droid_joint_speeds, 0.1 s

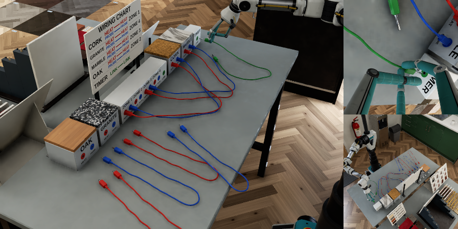R joints 66 69 -63 83 71 -66 21, 692 -591 45, 45 -5 -89, 89 -10 45, 24, tips 0 37 173, 6 5 199, -8 5 199. Torso joints 331. Base. Camera 284 1056 936, 27 -73 -62, -94 -35 0

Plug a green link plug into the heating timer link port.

[0.00, -0.04, 0.01, -0.08, 0.03, 0.05, -0.10, 0.86, 0.000, 0.000, 0.000, 0.000, 0.000, 0.000, 0.000, 0.000, 0.000, 0.000, 0.000, 0.000, 0.00]
